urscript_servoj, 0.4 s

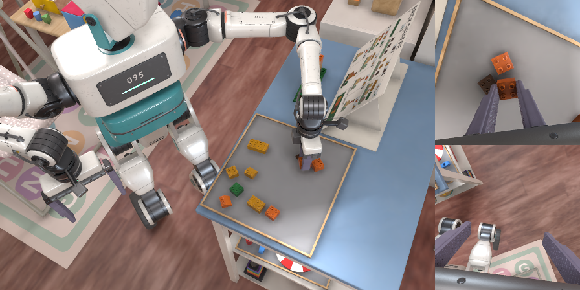R joints -25 135 41 117 129 -79 48, 370 -241 990, 0 0 -100, 0 -100 0, 128. L joints 88 59 -92 94 -91 87 -82, 484 340 813, 0 0 -100, 89 -46 0, 30. Torso joints 270. Camera 932 -99 1829, -53 20 -82, 50 86 -11
servoj([-0.4366, 2.3529, 0.7172, 2.0345, 2.2515, -1.3767, 0.8422]) # right
rq_move(0) # right
servoj([1.5403, 1.0319, -1.6003, 1.6434, -1.5915, 1.5110, -1.4392]) # left
rq_move(195) # left
set_torso([0.270])

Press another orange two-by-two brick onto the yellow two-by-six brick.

servoj([1.5643, 1.3534, -1.5643, 1.8764, -1.5740, 1.5722, -1.4470]) # left
rq_move(255) # left
